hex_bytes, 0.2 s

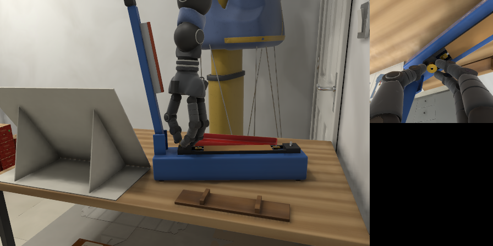R -13 245 738, -9 99 -9, 71 0 -71, 18, tips 0 -23 177, 15 19 178, -15 18 179. Base. Camera 356, -1 27 96, 100 4 0

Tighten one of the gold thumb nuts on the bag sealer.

80380180684D803B37FBA8008897CF8007847D88007B37DC800800800
